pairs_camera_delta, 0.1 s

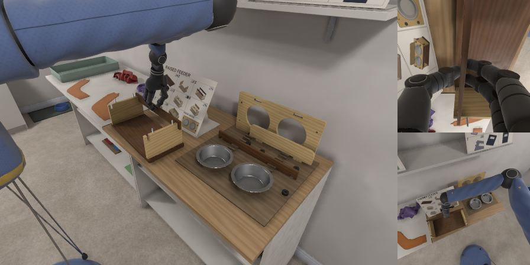R -221 -136 1158, -16 74 66, -75 34 -57, 4, tips 0 -15 176, 15 11 177, -15 11 178. Base. Camera 685, 0 -83 -56

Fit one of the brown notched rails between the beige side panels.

position x=+0 y=+2 z=+2 grip=-4 thumb thumb_x=+0 thumb_y=+22 thumb_z=-10 index index_x=+0 index_y=-17 index_z=-8 middle middle_x=+0 middle_y=-21 middle_z=-10 | base forward=+0 left=+0 turn_left=+0.0
